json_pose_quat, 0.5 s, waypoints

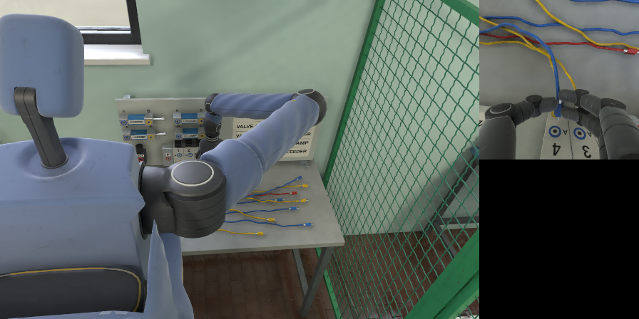R 807 -312 120, 13 1 -99, -4 100 0, 3, tips 0 -14 159, 15 8 162, -15 14 161. Base. Camera -428 -253 1289, 73 -11 -68, -11 -99 5
{"arm": {"position": [0.807, -0.312, 0.120], "rotation": [0.063, -0.021, 0.998, 0.002], "gripper": 0.003, "thumb": [0.000, -0.014, 0.159], "index": [0.015, 0.008, 0.162], "middle": [-0.015, 0.014, 0.161]}, "base": [0.000, 0.000, 0.000]}

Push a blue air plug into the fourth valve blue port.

{"arm": {"position": [0.815, -0.313, 0.119], "rotation": [0.063, -0.016, 0.998, 0.002], "gripper": 0.000, "thumb": [0.000, 0.000, 0.151], "index": [0.015, -0.006, 0.153], "middle": [-0.015, 0.001, 0.154]}}
